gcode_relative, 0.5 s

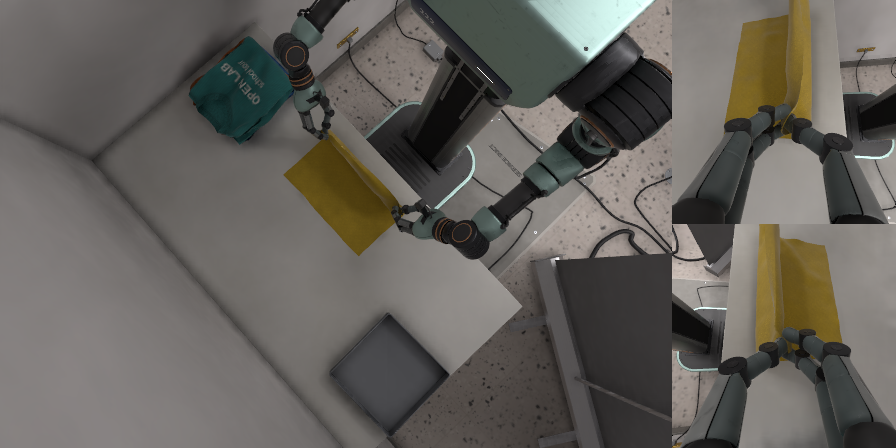R 293 -180 99, 16 64 -75, 98 0 21, 0, tips 0 -2 144, 12 6 147, -12 2 147. L 293 112 99, 17 -64 -75, -98 0 -22, 0, tips 0 6 145, 12 0 147, -12 -1 147. Base. Camera 524 115 1322, -7 -7 -99, -74 67 0

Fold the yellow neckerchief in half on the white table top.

T1 G91 G1 X34.6 Y0.4 Z-13.0 A0.4 B10.9 C0.4 S0.0
T2 G91 G1 X34.5 Y0.5 Z-12.6 A0.0 B11.2 C0.0 S0.0
